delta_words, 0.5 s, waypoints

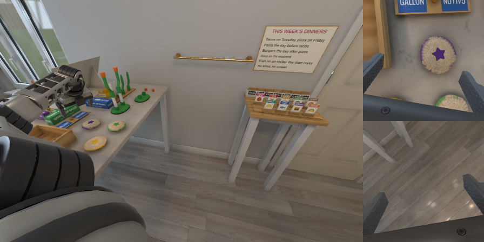R 470 129 23, 39 82 42, 73 0 -68, 110. L -508 338 570, -41 88 25, 52 0 85, 110. Base. Head 43 35. Camera 1363, 0 58 81, 100 0 0

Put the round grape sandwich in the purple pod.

R right 0 tipaway 0 L right 0 tipaway 0 B660523661
